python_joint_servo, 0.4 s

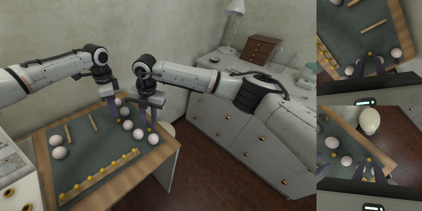R joints 79 14 -80 76 -102 94 91, 514 -45 896, 0 0 -100, -51 -86 0, 32. L joints 89 12 -95 54 92 -86 -39, 593 101 910, 0 0 -100, 99 15 0, 32. Torso joints 372. Base. Head -11 44. Camera 151 -16 1345, 71 -14 -70, -19 -98 0
right.servo_j([1.371, 0.243, -1.403, 1.322, -1.783, 1.635, 1.596])
right.gripper.move(0.032)
left.servo_j([1.558, 0.212, -1.654, 0.949, 1.610, -1.493, -0.680])
left.gripper.move(0.032)
torso.move(0.372)
base.move(0.000, 0.000, 0.000)
head.move(-0.191, 0.769)

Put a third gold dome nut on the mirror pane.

right.servo_j([1.366, 0.243, -1.405, 1.323, -1.787, 1.630, 1.597])
left.servo_j([1.528, 0.180, -1.659, 0.898, 1.591, -1.468, -0.693])
